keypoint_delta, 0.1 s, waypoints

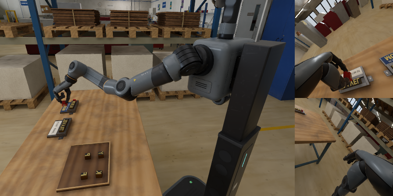R 293 381 1254, 0 100 0, -65 0 76, 96, tips 17 -13 122, 29 106 123, 6 107 125, -18 107 121. L -478 462 894, 1 100 1, 92 -1 40, 6, tips 16 -30 123, 25 -60 125, 6 -45 63, -14 -43 56. Base. Camera 1445, 1 43 90, 100 -2 0

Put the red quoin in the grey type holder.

R501500500499500500499500500t500500500 L488502515495501498506501502t503486496i499514495m500500500r500500500 B500500500
